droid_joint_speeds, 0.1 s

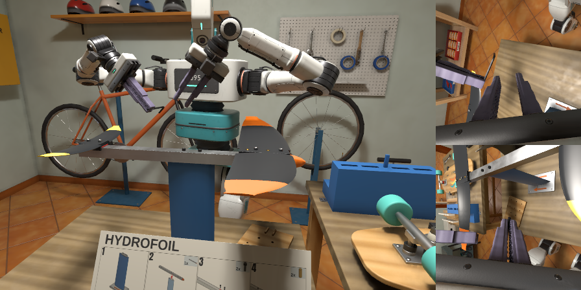R joints 95 42 -75 103 -62 67 60, 439 -7 474, 0 70 -71, 2 -71 -70, 4. L joints 95 54 -63 117 -62 79 -76, 378 80 496, 5 -61 -79, -55 64 -53, 30. Torso joints 378. Base. Camera 1113 538 588, -88 -40 -27, -41 91 1

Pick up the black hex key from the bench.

[0.00, 0.00, 0.00, -0.02, 0.01, 0.01, -0.01, 1.00, -0.31, -0.26, 0.22, 0.01, -0.06, -0.20, -1.30, 0.76, 0.000, 0.000, 0.000, 0.00]
